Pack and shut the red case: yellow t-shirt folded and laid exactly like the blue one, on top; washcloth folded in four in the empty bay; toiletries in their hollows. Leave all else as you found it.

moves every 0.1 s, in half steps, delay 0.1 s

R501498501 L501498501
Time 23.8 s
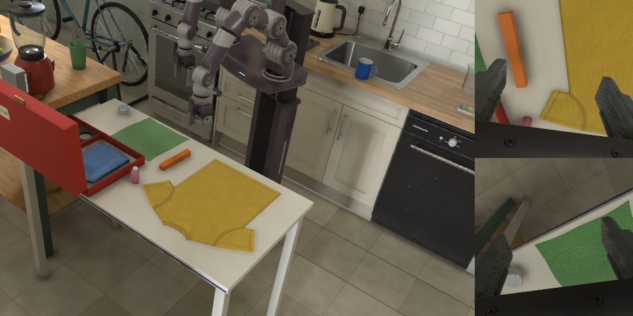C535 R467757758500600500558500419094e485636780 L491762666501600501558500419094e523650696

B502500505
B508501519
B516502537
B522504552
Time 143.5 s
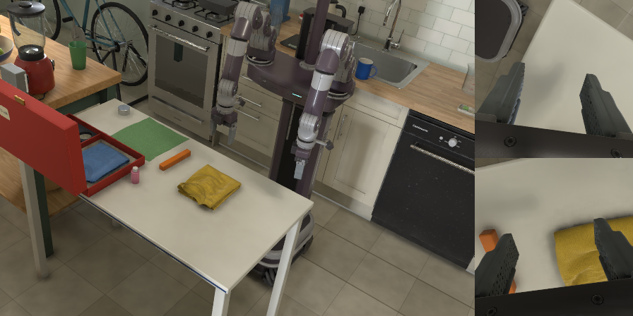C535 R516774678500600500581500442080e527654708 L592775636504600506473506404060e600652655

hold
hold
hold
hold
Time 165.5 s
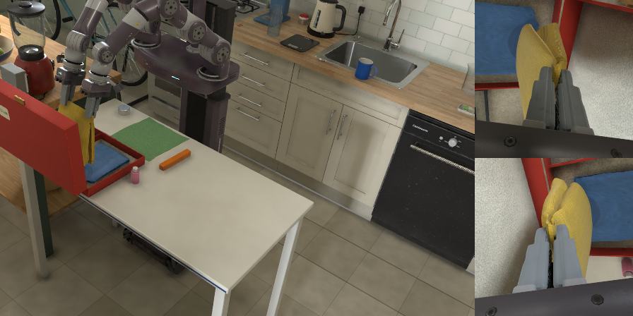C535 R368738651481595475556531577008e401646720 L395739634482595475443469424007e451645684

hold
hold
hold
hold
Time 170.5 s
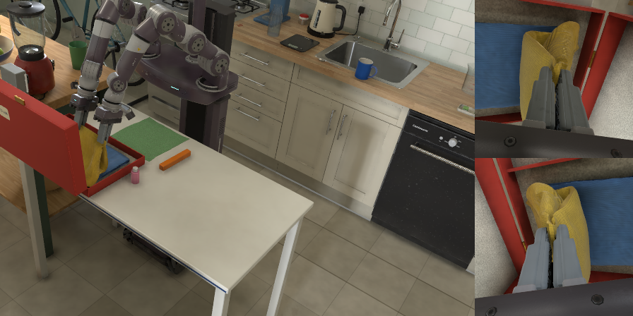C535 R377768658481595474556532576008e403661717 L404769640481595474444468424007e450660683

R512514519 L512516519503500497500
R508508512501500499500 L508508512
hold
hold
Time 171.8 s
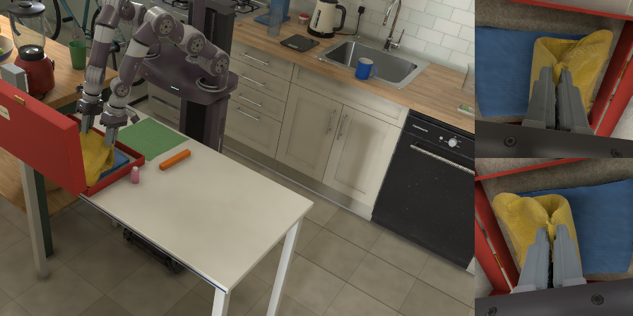C535 R382776665486597482557523579008e403663715 L409777648486597482442477422007e448662682

R515524524507502493500 L516524523509500495500
R516524523507500493500 L518526524510500493500
R516524526509500495500 L518526524510500493500
R516526526510500493500 L516526526509500495500
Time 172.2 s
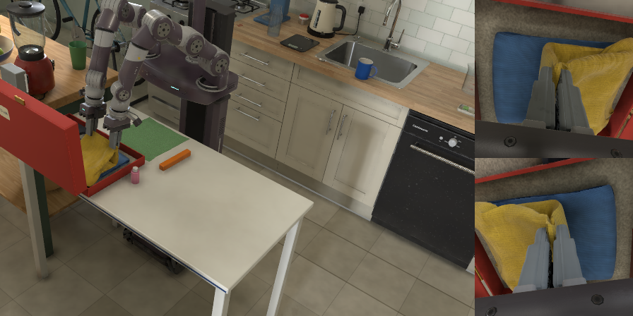C535 R385781670491599487559516579008e402666714 L412783653491599488441485420007e446665681

R516526526510500493500 L518528524509500495500
R516526523509500495500 L516526523507500493500
R515526522509500495500 L515526522507500493500
R514526520507500493500 L515526522509500495500
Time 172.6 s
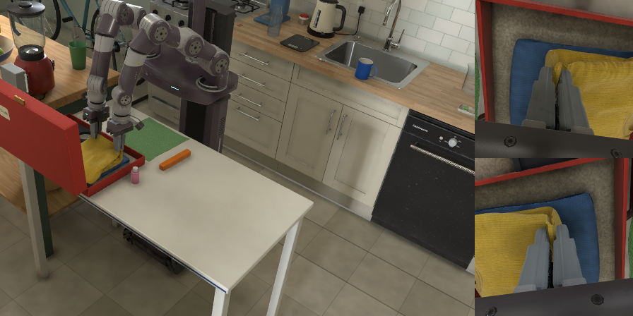C535 R389787675495600494559508580008e402669712 L416789657496600494441492420007e444668680

R512522519507500493500 L514524520509500495500
R512522519507500496500 L512522519509500495500
R511520517507500496500 L511520517506500494500
R511516514504500496500 L511516514504500496500
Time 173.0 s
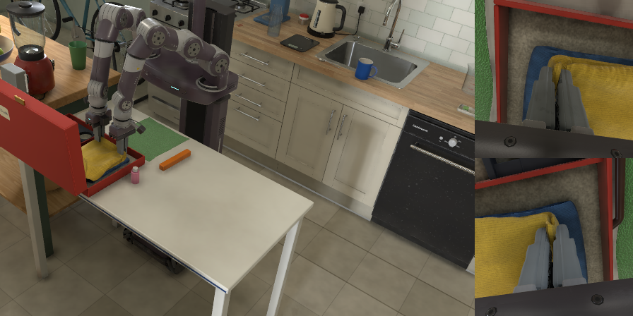C535 R391793679499600500559501581008e402673710 L418794661500600500441500420007e442672679

R507510510503500497500 L508510512
hold
hold
hold
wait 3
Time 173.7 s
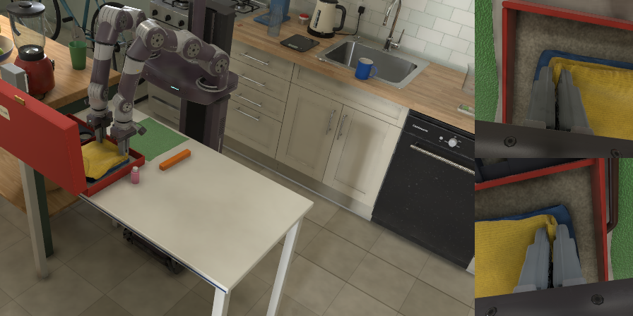C535 R392795680501600502559498580008e401675709 L419796663501600501441502420007e441674679

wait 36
R500502500 L500504500
R500506500499500501500 L499508499
R499508501 L500510497499500501500
R499508501497500500500 L500508497
R500506500
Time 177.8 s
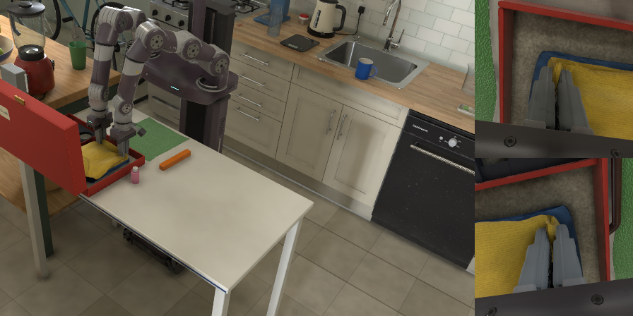C535 R392796680500600501559499581008e401676708 L419797662501600501441501420007e441675678

hold
L500502500
hold
hold
R504502510500500503523 L505502509499498501524
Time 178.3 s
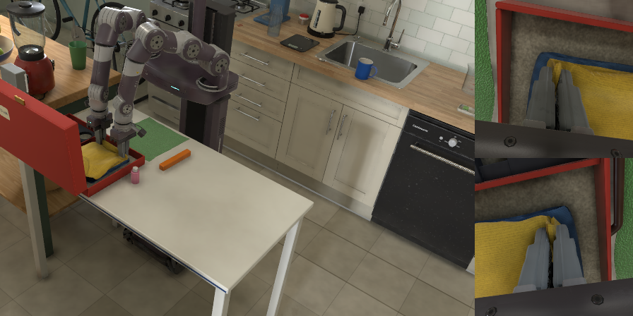C535 R392797680501600500559500580008e401676708 L419798662500600501441501420007e441676678

R510500516500500503527 L510502516499498501528
R512492516 L512494519499500501500
R512480516500500500505 L511480517499500501505
R511474517 L512474516
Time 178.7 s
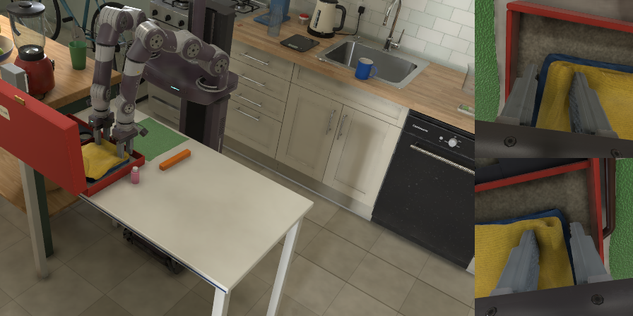C535 R393796682499600500559500580035e402675709 L421798664500600500441500419035e441674679

R510472516500502500506 L511472514500498500505
R508472514500506500500 L511472512501492499500
R508472514500512500505 L512472510501488499506
R507470516500518500500 L515470507500482500500
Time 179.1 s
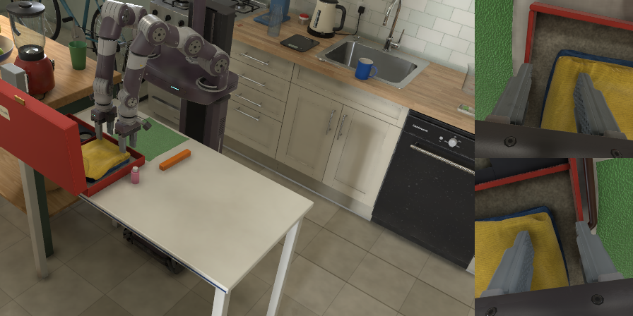C535 R395791685499600500561501579046e403670712 L423792667500600500443499418045e443669682

R505470517500522500506 L517470506500478500506
R502468517500528500500 L517470506500472500500
R500468517500532500505 L515470505500468500505
R498470516500534500500 L516468502500466500500
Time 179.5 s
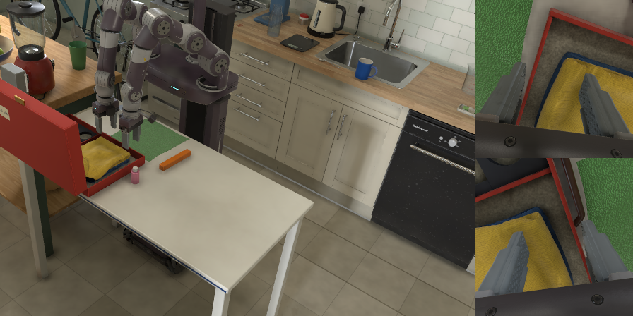C535 R396785688499600499573501568057e405664715 L426786668499600500457499410057e447663683

R498470516500536500504 L516470499501464501504
R498470513500538500500 L517472498503462500500
R497472511500540500504 L516472496501460499504
R494474511500538500500 L516474496500462500500
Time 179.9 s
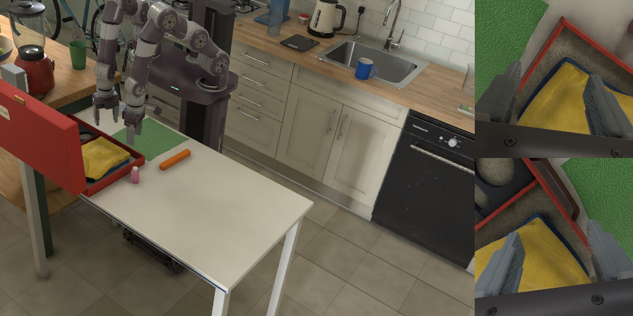C535 R396778691499600499589501546066e405658720 L429780668499600500483500401066e451658685

R494478511500534500500 L513476496500466500500
R498486507500522500500 L507486499500478500500
hold
hold
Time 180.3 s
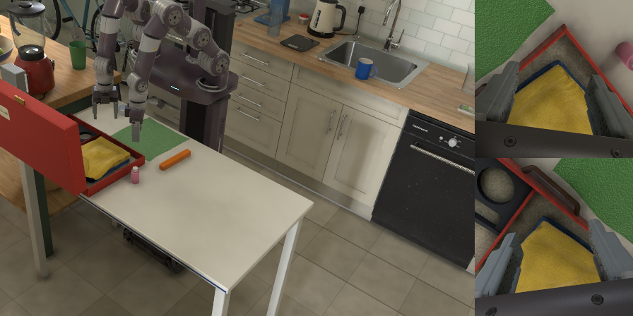C535 R394774693499600499597501524070e405655723 L431775667499600500507500400070e455654685

hold
L501498501 B497500500
B489500500
B476501500
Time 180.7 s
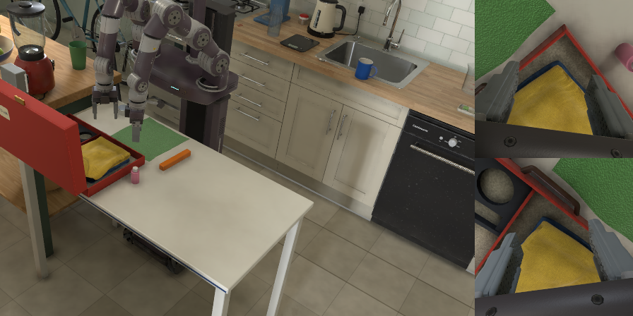C535 R395774693499600499597501524070e405655723 L431776667499600500507500400070e455654686

R504496507500500500500 B464502499
B453502499
B444502499
B438502499
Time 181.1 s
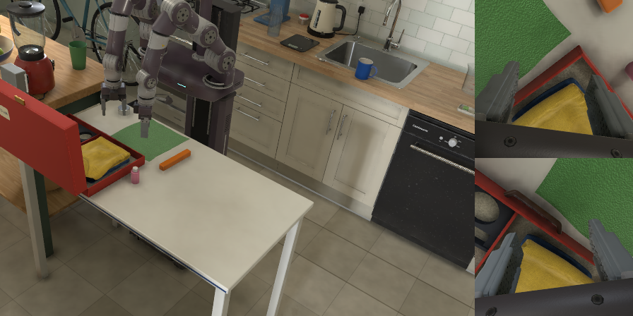C535 R403774704500600500597500523070e414654735 L440776678499600500507500400070e464654697

B436502499
B435502499
B437502499
B441502499
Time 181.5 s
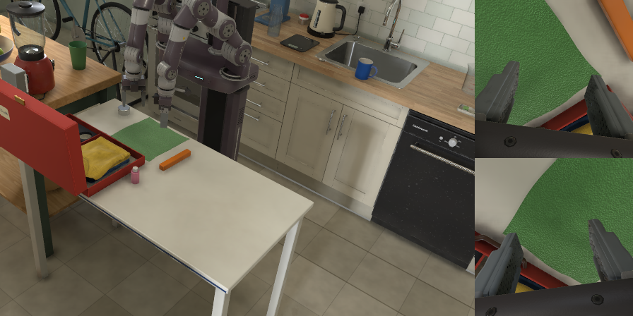C535 R420774725500600500597500523070e430655756 L457775700499600500507500400070e480654718

B448502499
B458502499
B469501500
B481501500
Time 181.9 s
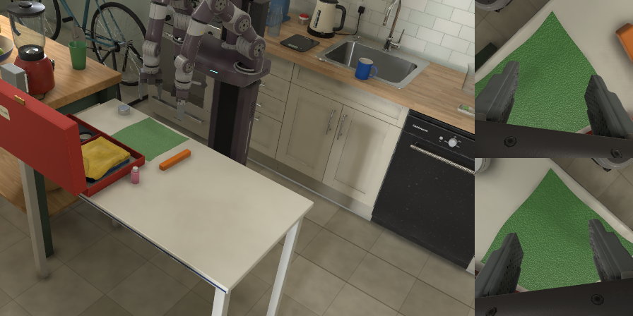C535 R434774744499600499597501523070e444655773 L471775718499600500506500400070e494654735

hold
hold
hold
hold
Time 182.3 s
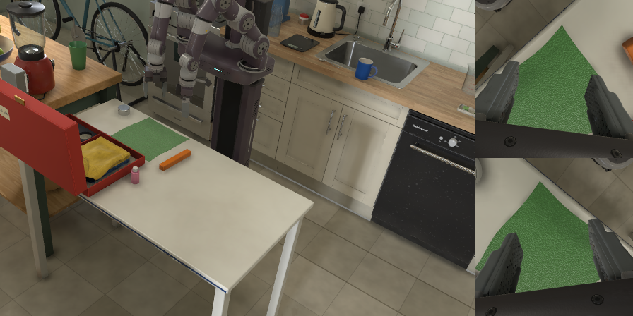C535 R437774747500600500597501523070e447655777 L474775721499600500506500400070e497654739

hold
hold
hold
hold
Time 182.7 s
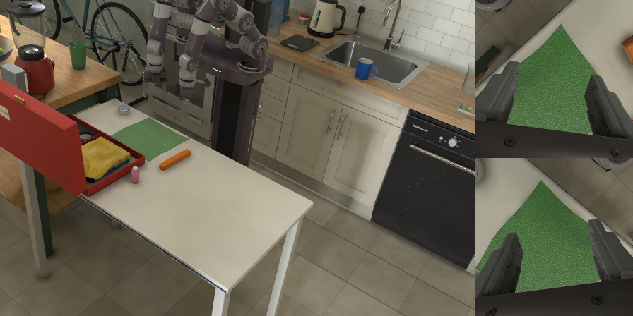C535 R437774747500600500597500523070e447655777 L474775721499600500506500400070e497654739

hold
R501504501e500506500 L501504501e500506500
R503518503e500522500 L503518503e500522500
R503536503e499538499 L503536503e499538499
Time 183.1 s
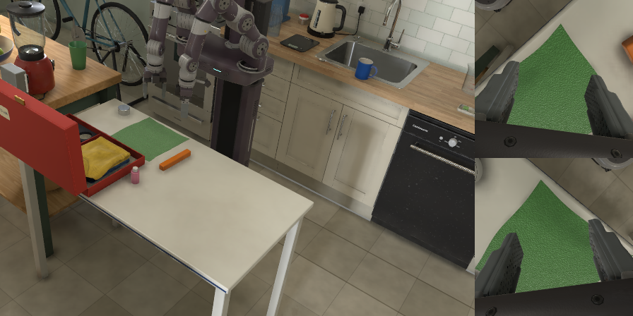C535 R437775747500600500597500523070e447655777 L473776721499600500506500400070e497655739

R501548501e499548496 L501548501e496548496
R500550500e497550494 L500550500e496550496
R499546501e497546497 L500546500e499546499
R500534503e501538504 L500534503e503538503
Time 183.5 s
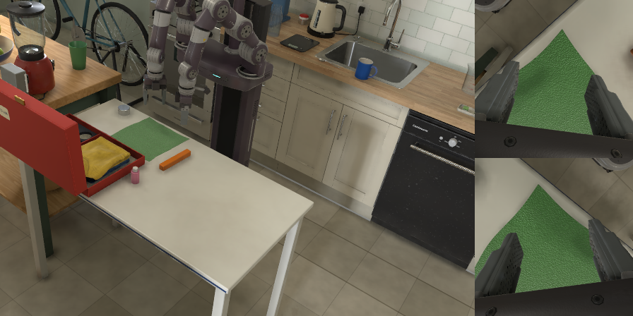C535 R437784747500600500597500523070e447664776 L474786721499600500506500400070e496664738

R503518503e503524509 L500516503e506524506
hold
R501498501
hold
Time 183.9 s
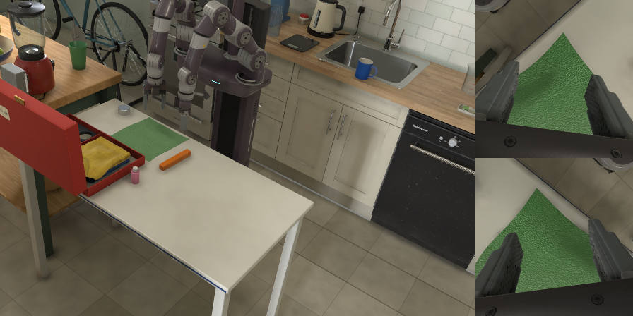C535 R437789747500600500597500523070e447670777 L473790721499600500506500400070e497669739

hold
R497500503500490500500 L501502501500510500500
R496502504500478500500 L503502500500522500500
R494504503500472500500 L503504500500528500500
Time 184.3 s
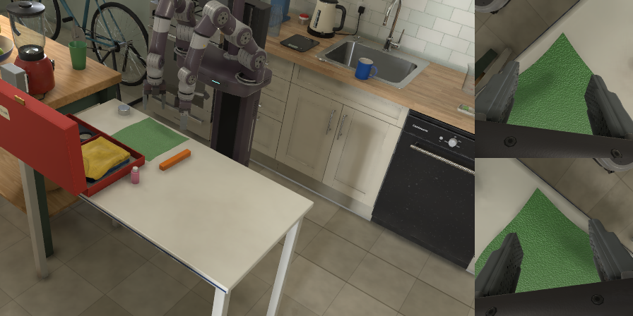C535 R436789747500600500597500526070e447670777 L473791721499600500503500400070e497669739

R493504504500468500500 L503504500499532499500
R493504504500466500500 L503504500499534499500
R491504505500464500500 L501504501500534500500
R491506505500464500500 L501506501500534500500
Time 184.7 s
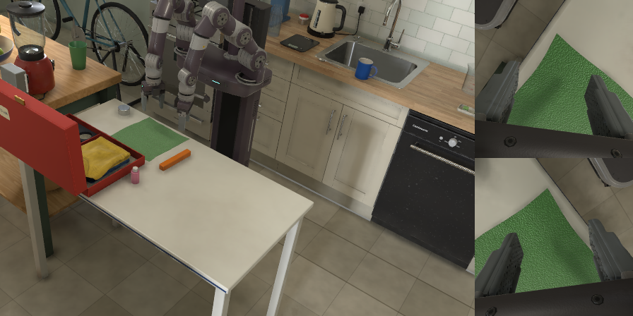C535 R435790747500600500588500547070e446671777 L474792720500600500481500402070e496670738

R493506504500464500500 L501506499500536500500
R493504504500466500500 L501504499500534500500
R493504504500468500500 L503502500500532500500
R494504506500470500500 L501504501499530499500
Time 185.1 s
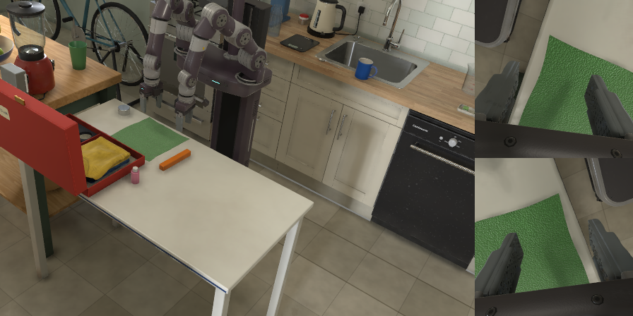C535 R433792748500600500573500569070e444672777 L474793720500600500456500410070e496671737

R496502504500474500500 L501504501499526499500
R497500503500484500500 L501502501500514500500
hold
hold
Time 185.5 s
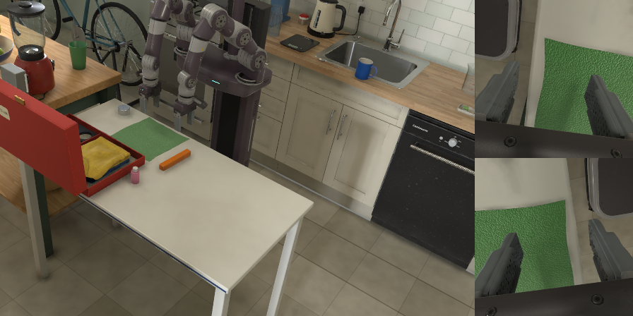C535 R432793749500600500559500581070e443672776 L474794720500600500441500419070e495672737

hold
R501514499499502501487 L503512500499500501486
R501528499499502501470 L501526499499500501469
R501536499500500500500 L500536494
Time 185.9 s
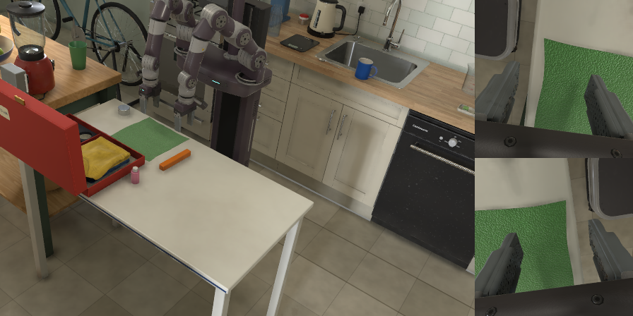C535 R432794748500600500559500581059e443673776 L474795720500600500441500419057e495673737

R503538497500500500486 L500538494500500500487
R503538497 L500536497
R501532499 L501530499
R501518501 L501518499
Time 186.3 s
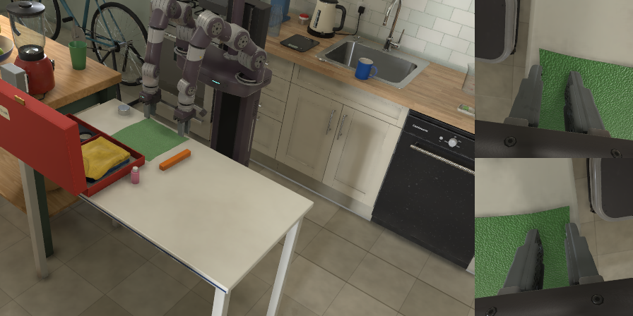C535 R432802748500600500559500580026e442680771 L474803719500600500441500419026e491679733

hold
R501498501
hold
hold
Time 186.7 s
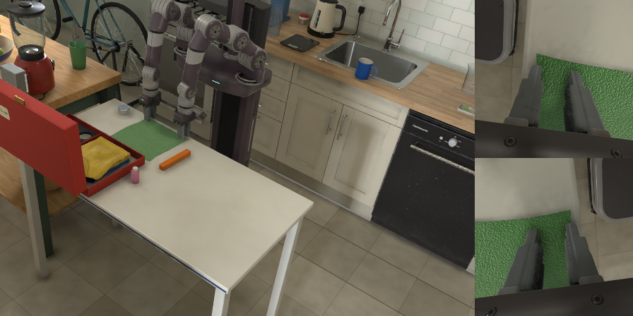C535 R432805748500600500560500580026e441682770 L474806718500600500441500419026e491681732

R500500500 L501500501
R501502501 L501502501
R501504501 L501504501
R501504501 L499504501
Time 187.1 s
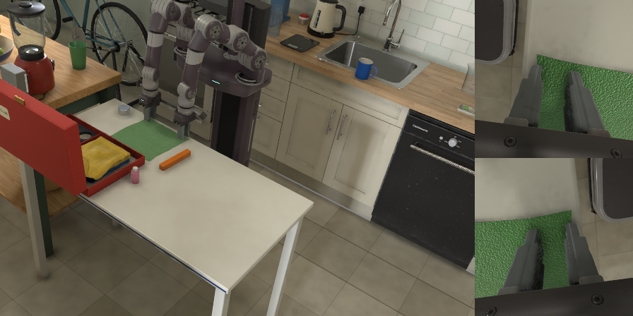C535 R432805747500600500560500580026e441682770 L474806718500600500441500419026e490681732

R501504501
R501504501 L501502501
L501504501
R501502501 L501504501
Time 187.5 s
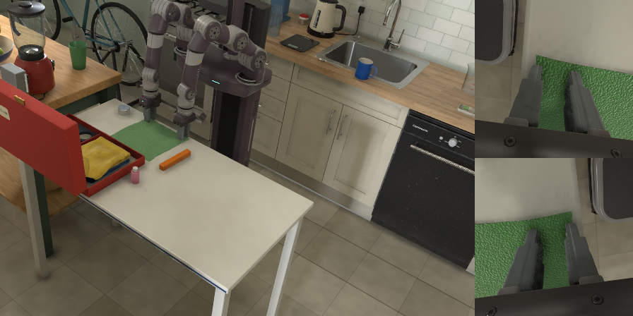C535 R432806747500600500560500580026e441683769 L474807719500600500441500419026e490682732

R500504503 L501502501
R500504503 L501502501
R501504501 L501504501
hold
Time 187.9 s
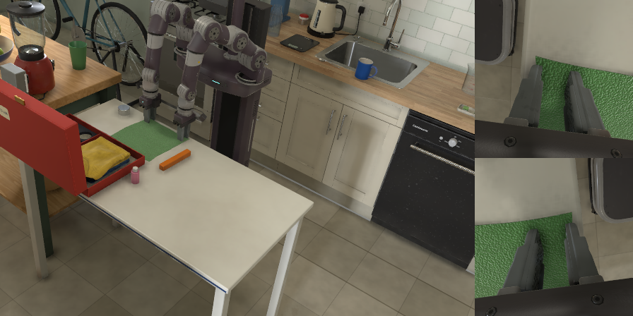C535 R432807747500600500560500580026e441684769 L474808718500600500441500419026e490683731

hold
R500504500500500500494 L501502501500500500494
L500502500
R499504499500500500496 L499504499500500500490
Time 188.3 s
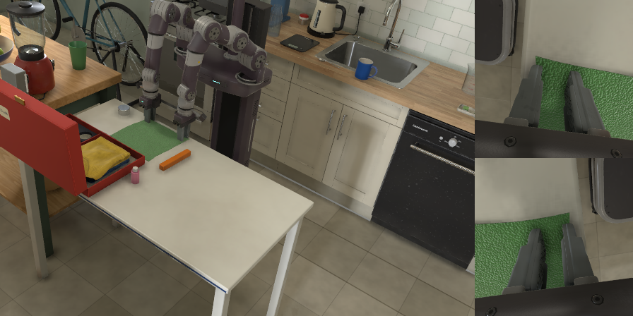C535 R432807747499600500560501580020e441684769 L474808718500600500441500419026e490683731

L497504497
R497502497500500500494 L497502497499500501490
R497502497 L499502496
R497504497500500500496 L500502497500500500491
